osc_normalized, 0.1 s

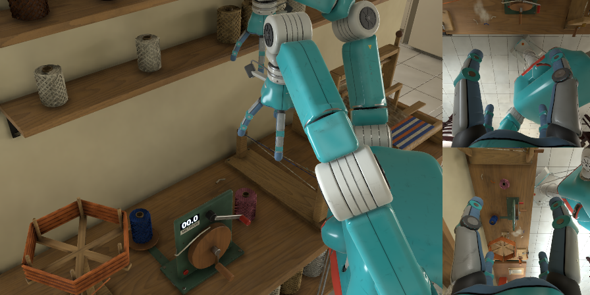R 328 -345 697, 0 0 -100, 0 100 0, 126, tips 0 -73 123, 72 0 123, 0 72 123, -72 0 123. L 290 -2 698, 0 0 -100, 0 -100 0, 126, tips 0 73 123, 73 0 123, 0 -73 123, -73 0 123. Camera 344 786 1239, 6 -80 -59, -100 -8 1

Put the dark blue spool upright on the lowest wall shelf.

[-0.001, 0.003, -0.049, 0.000, 0.000, 0.000, -1.00, 0.000, 0.000, 0.000, 0.000, 0.000, 0.000, 0.000, 0.000, 0.000, 0.000, 0.000, 0.000, 0.003, 0.001, -0.056, 0.000, 0.000, 0.000, -1.00, 0.000, 0.000, 0.000, 0.000, 0.000, 0.000, 0.000, 0.000, 0.000, 0.000, 0.000, 0.000]
